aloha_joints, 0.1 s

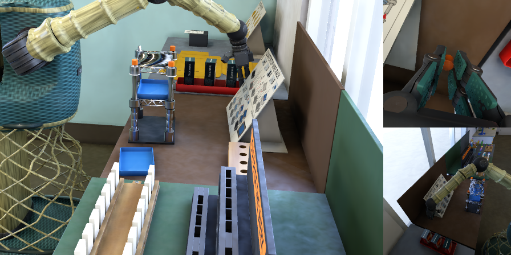R joints 122 0 46 77 -56 -54 56, 866 140 92, 23 1 -97, -5 100 0, 16. Torso joints 514. Base. Camera 747 -2013 753, -4 93 -38, 100 6 5
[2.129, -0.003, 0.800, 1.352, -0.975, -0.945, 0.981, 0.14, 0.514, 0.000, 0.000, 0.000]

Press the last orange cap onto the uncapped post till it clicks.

[2.206, 0.045, 0.822, 1.482, -0.976, -0.939, 0.992, 0.00, 0.513, 0.000, 0.000, 0.000]
